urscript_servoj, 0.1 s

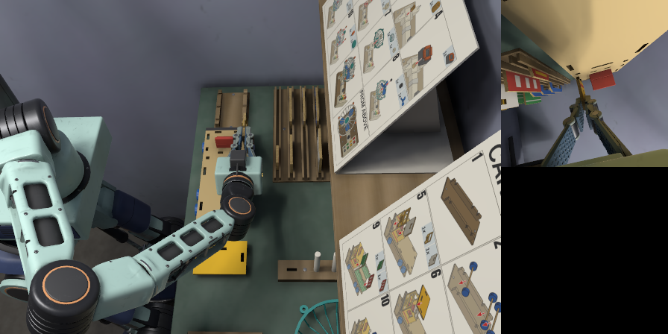R joints 68 85 62 119 -3 36 -112, 410 169 103, 0 95 -30, -100 0 0, 5. Torso joints 344. Base. Camera 515 -562 1024, -8 57 -82, 100 3 -7
servoj([1.1840, 1.4756, 1.0852, 2.0799, -0.0446, 0.6277, -1.9472])
rq_move(245)
set_torso([0.344])
set_base([0.000, 0.000, 0.0000])

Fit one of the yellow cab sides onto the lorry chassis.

servoj([1.1816, 1.4829, 1.0776, 2.0754, -0.0497, 0.6259, -1.9525])
rq_move(255)
